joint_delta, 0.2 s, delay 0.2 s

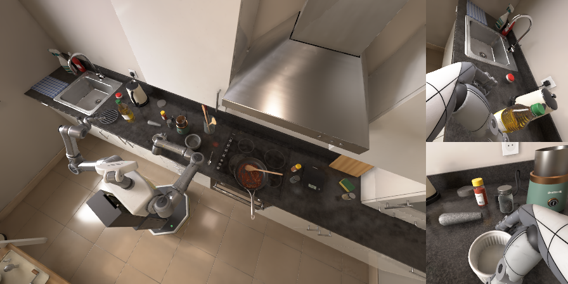R joints 78 8 -71 105 -152 73 -54, 437 304 41, -4 67 -74, 100 6 -1, 104, tips 9 -10 133, 25 108 136, 7 112 135, -11 113 132. L joints -38 51 98 129 -110 94 -70, 243 640 299, 93 2 -37, 15 -93 32, 104, tips 9 10 133, 25 -112 135, 6 -113 135, -11 -113 131. Torso joints 696. Base. Camera 185 -504 1338, 37 27 -89, 62 -78 2

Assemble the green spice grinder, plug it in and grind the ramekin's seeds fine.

R536541542545559528491500t500500501i500504499m500500500r500500500 B500500500
